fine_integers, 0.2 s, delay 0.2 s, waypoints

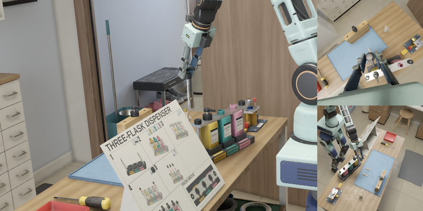R 543 -313 300, 41 -19 -89, -40 -92 1, 31. Base. Camera -229 1320 694, 46 -84 -27, -88 -46 -8
54326,-31285,30031,28976,-6055,6931,3106,0,0,0

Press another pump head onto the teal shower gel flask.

44719,-33615,29988,28982,-6145,6735,0,-8,76,0
